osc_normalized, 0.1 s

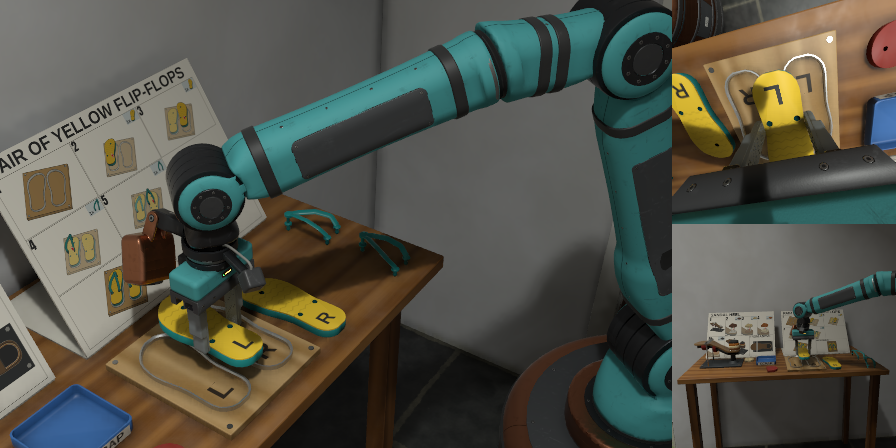R 612 493 71, 0 0 -100, 15 99 0, 54. Camera 108 1208 827, 35 -75 -56, -90 -43 1

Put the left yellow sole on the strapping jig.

[0.005, 0.050, -0.038, 0.000, 0.000, 0.000, 0.27]
